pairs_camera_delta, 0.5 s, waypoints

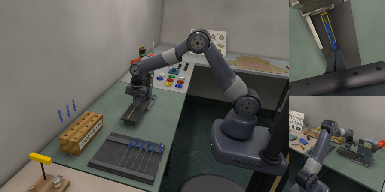R -50 54 1198, -6 88 47, 95 19 -23, 1. Base. Camera 660, 6 -89 -46

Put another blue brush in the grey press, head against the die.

position x=+3 y=-4 z=+10 rotation rx=-0.3 ry=-0.1 rz=+0.2 grip=-1 | base forward=+0 left=+1 turn_left=+0.0
